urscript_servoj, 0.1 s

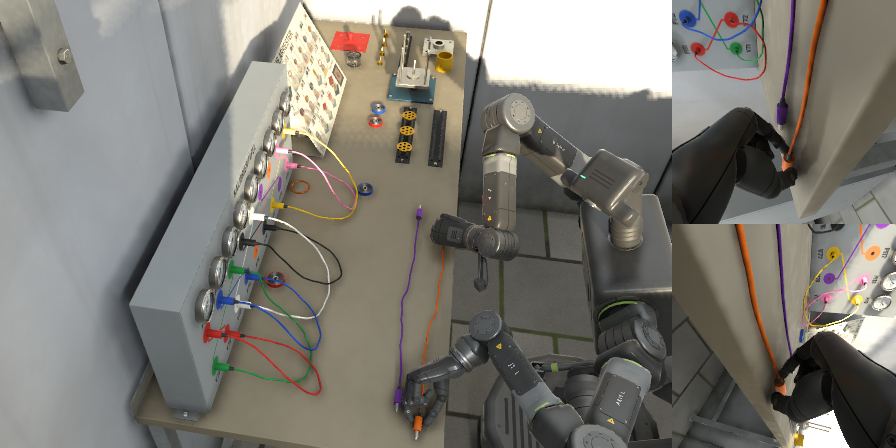R joints 144 7 -117 119 82 -108 86, 461 -130 11, 1 -77 -64, 100 -4 6, 9, tips 13 30 124, 15 64 126, 6 43 74, -10 40 66, -21 39 60. L joints 138 66 -118 134 41 -98 42, 494 390 12, 8 76 -64, -100 7 -5, 9, tips 13 -30 124, 15 -64 126, 7 -43 74, -10 -40 66, -21 -39 59. Torso joints 112. Base. Camera 558 1029 1182, 11 -70 -71, -99 -16 0
servoj([2.5128, 0.1231, -2.0457, 2.0822, 1.4269, -1.8775, 1.5028]) # right
rq_move(231) # right
set_thumb([0.013, 0.030, 0.124]) # right
set_index([0.015, 0.064, 0.126]) # right
set_middle([0.006, 0.043, 0.074]) # right
set_ring([-0.010, 0.040, 0.066]) # right
set_little([-0.021, 0.039, 0.060]) # right
servoj([2.4130, 1.1594, -2.0641, 2.3305, 0.7088, -1.7191, 0.7396]) # left
rq_move(232) # left
set_thumb([0.013, -0.030, 0.124]) # left
set_index([0.015, -0.064, 0.126]) # left
set_middle([0.007, -0.043, 0.074]) # left
set_ring([-0.010, -0.040, 0.066]) # left
set_little([-0.021, -0.039, 0.059]) # left
set_torso([0.112])
set_base([0.000, 0.000, 0.0000])

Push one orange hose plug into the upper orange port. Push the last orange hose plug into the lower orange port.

servoj([2.5149, 0.1245, -2.0447, 2.0834, 1.4278, -1.8778, 1.5020]) # right
rq_move(242) # right
set_thumb([0.015, 0.033, 0.125]) # right
set_index([0.016, 0.059, 0.126]) # right
set_middle([0.006, 0.044, 0.074]) # right
servoj([2.4148, 1.1617, -2.0631, 2.3272, 0.7100, -1.7158, 0.7353]) # left
rq_move(241) # left
set_thumb([0.015, -0.033, 0.125]) # left
set_index([0.016, -0.059, 0.126]) # left
set_little([-0.022, -0.040, 0.059]) # left
